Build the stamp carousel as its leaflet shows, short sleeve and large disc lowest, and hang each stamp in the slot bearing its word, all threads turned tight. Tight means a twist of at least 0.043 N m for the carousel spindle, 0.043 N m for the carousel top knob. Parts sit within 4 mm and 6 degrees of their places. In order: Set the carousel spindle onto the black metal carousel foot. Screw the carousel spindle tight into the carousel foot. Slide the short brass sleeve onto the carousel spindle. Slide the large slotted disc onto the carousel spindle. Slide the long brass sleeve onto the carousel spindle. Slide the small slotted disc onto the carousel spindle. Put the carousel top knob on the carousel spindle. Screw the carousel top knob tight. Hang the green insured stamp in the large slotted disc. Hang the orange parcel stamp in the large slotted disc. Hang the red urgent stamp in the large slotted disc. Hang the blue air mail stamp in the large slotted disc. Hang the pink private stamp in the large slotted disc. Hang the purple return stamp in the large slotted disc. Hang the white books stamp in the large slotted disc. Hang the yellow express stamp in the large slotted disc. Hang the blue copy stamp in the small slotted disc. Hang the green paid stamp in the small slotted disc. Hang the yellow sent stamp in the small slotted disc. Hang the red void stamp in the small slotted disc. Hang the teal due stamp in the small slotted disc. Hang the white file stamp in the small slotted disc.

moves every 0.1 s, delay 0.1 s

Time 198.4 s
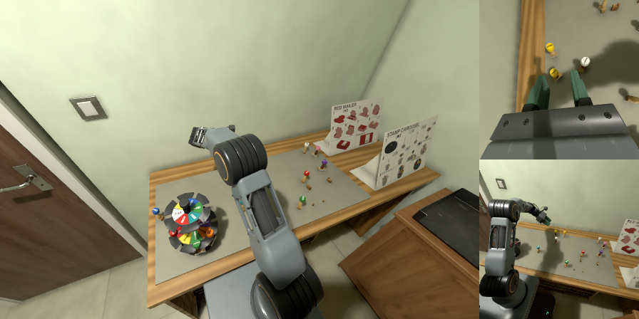C542 R498624404571561535544500410038e501560319

R557511516501496498500
R556511516501495498500
R557512517501495498500
R557512517501496498500
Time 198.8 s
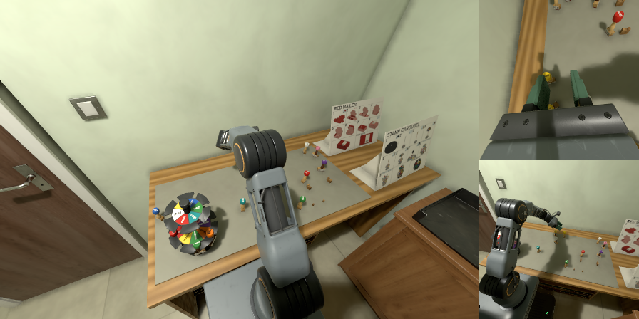C542 R523629411570559540550500413038e511558321

R556512517501496498500
R557511517502496498500
R557510517502496498500
R557510518501495498500
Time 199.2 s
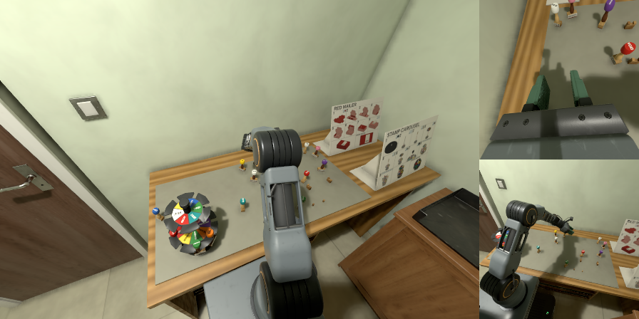C542 R548634419569556546555500417038e522560325

R556508519501495498500
R556505521502495498500
R556502522503494498500
R556501523502494497500
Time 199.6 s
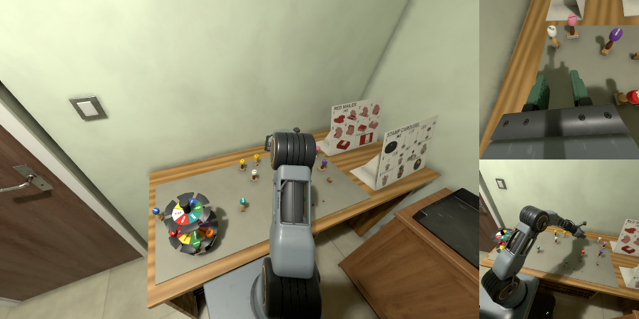C542 R573638427567554552561500421038e533565331

R556500524502494497500
R556499524503494498500
R554499523503494498500
R549499521502494498500
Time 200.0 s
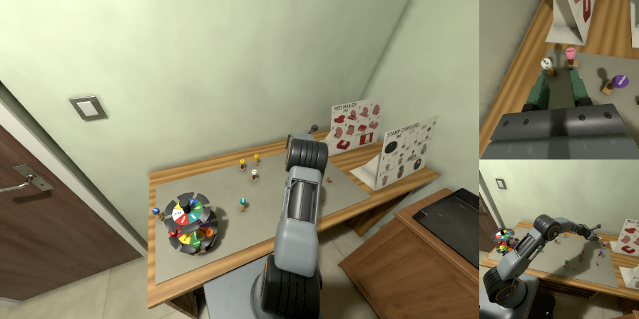C542 R598639437563550559568500427038e546574335

R537499517502496498500
R524498511502498499500
R511498506501499499500
hold
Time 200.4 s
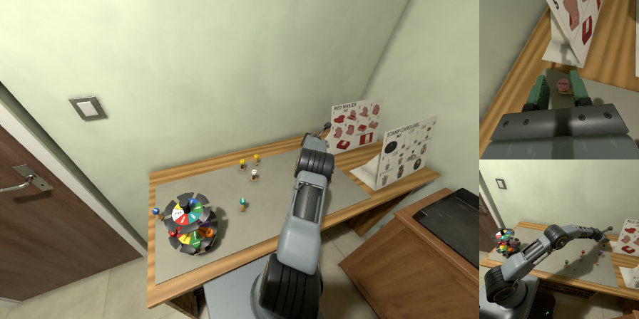C542 R614639444560548564573501431038e555585338

hold
hold
hold
R503504502496498503500
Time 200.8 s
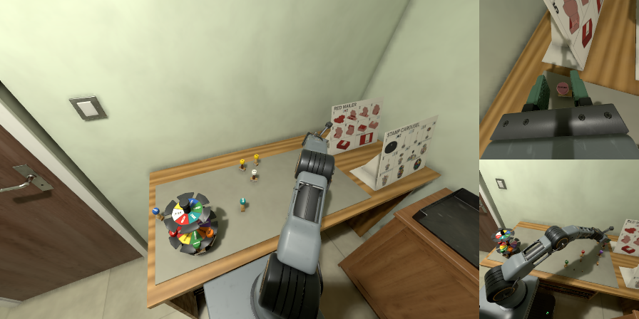C542 R615639445560547564573500431038e555586339

R505509504492497506500
R505512505492496508500
R503517505492496508500
R503519505492496506500
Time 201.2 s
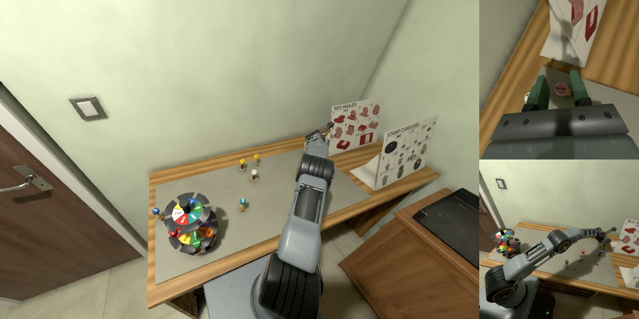C542 R617643447553559561576500435038e558592340

R501517503
R500511501499499501500
hold
R501501500
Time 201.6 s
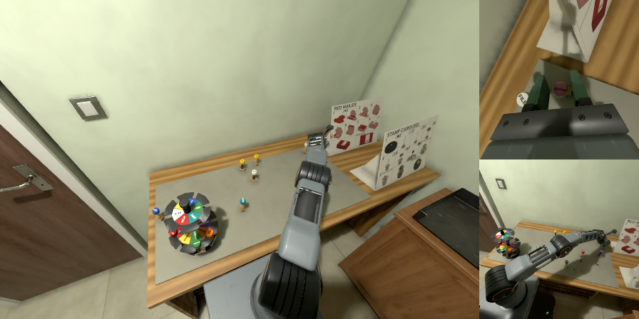C542 R618649448548564559578500437038e560601342

R500500500500500500462
R500500500
hold
hold
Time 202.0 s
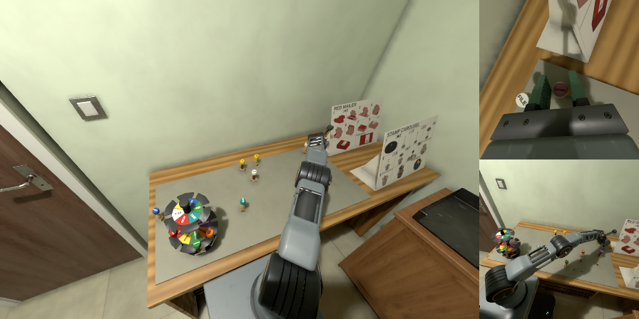C542 R618649448548565559578500437029e560602342

hold
hold
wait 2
R499496500
R498492498500501500500
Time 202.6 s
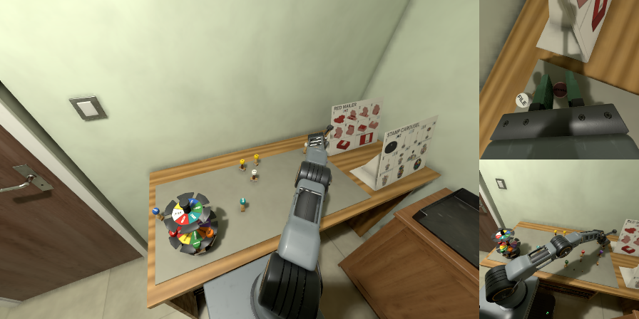C542 R618649448548565559578500437024e560602342

R492487493500504500500
R483484487500508501500
R471484479499513501500
R461487471499518501500
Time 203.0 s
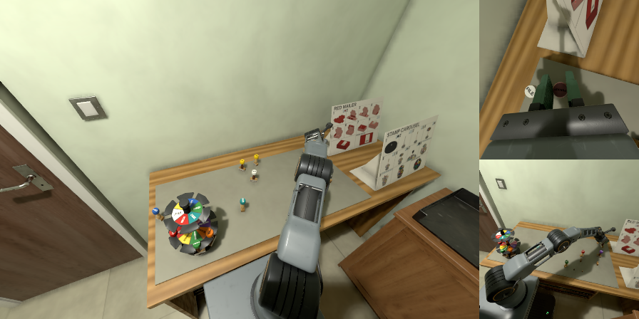C542 R612643444553565555572501430024e557592340

R455489467499521501500
R453489465499522502500
R453490465499523502500
R452490464498523502500
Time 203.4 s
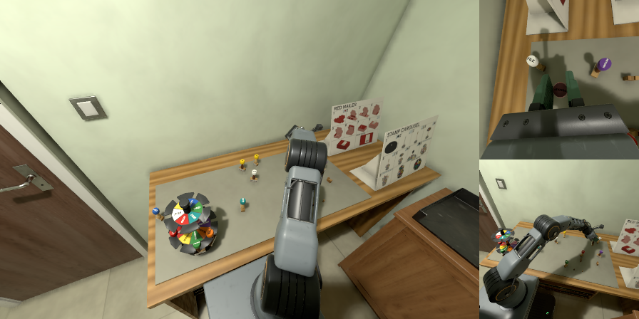C542 R593638429566566536547501412024e544573335

R452491464498523502500
R452491464499524502500
R451492464499526501500
R450493464499528500500
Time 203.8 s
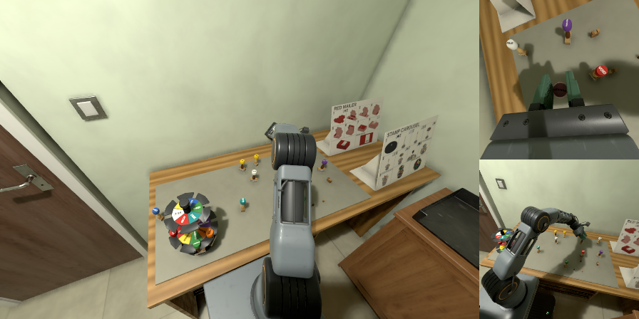C542 R572633413573568511514501401024e533565331

R449493464499529500500
R449494464499530500500
R448494464499530500500
R447494464499530500500
